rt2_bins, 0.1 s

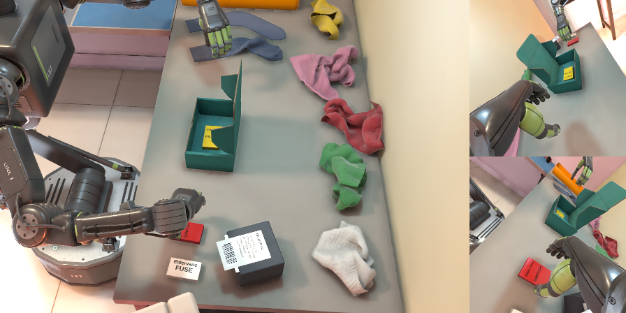R 476 -355 826, 0 0 -100, 12 99 0, 75, tips 15 1 124, 21 91 125, 4 91 125, -13 92 122, -28 94 108. L 503 199 912, 8 -15 -99, -42 89 -17, 60, tips 15 -9 125, 21 -85 125, 4 -85 126, -13 -84 122, -27 -87 110. Base. Camera 639 -933 1853, -3 61 -79, 100 6 0

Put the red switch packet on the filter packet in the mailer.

0 128 128 118 128 128 128 56 128 128 128 128 128 128 128 128 128 128 128 128 128 128 128 128 128 128 128 128 128 94 128 128 128 128 128 128 128 128 128 128 128 128 128 128 128 128 128 128
